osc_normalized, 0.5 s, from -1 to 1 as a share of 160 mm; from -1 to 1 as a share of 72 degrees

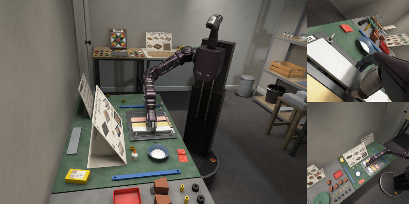R 585 -105 39, 8 0 -100, 72 69 6, 44, tips 14 10 105, 21 67 105, 6 67 105, -9 35 47, -18 35 43. Base. Camera 1479 435 765, -76 -46 -46, -55 83 7

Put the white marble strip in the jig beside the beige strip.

[-0.004, 0.000, -0.040, -0.002, -0.005, 0.010, 0.28, 0.000, 0.000, 0.000, 0.000, 0.000, 0.000, 0.000, 0.000, 0.000, 0.000, 0.000, 0.000, 0.000, 0.000, 0.000, 0.000, 0.000, 0.000]
